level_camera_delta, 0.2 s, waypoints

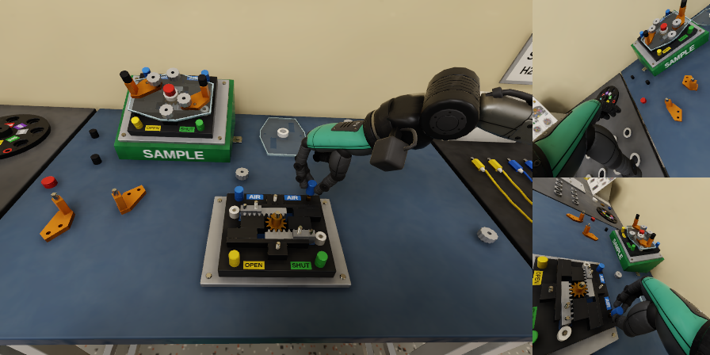R 98 308 316, -7 100 3, -77 -8 63, 8, tips 15 35 124, 23 59 125, 6 58 125, -10 43 56, -22 41 51. L -441 226 212, 0 100 0, 10 0 -100, 96, tips 15 12 123, 21 -106 124, 4 -106 125, -13 -107 122, -28 -104 102. Base. Head -16 32. Camera 379, 4 69 73, 100 -6 0

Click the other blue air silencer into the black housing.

R499504500500500500492t499510497i499496499m500493497r500500500l500500500 L500500500t500500500m500500500 B500500500 E499500
